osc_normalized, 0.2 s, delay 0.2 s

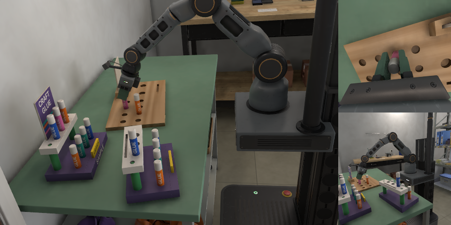R 633 -29 79, 41 2 -91, 6 -100 0, 20. Base. Camera 197 1151 678, 18 -85 -49, -98 -15 -10

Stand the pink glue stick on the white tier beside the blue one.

[-0.006, 0.007, 0.095, 0.000, 0.000, 0.000, 0.64, 0.000, 0.000, 0.000]
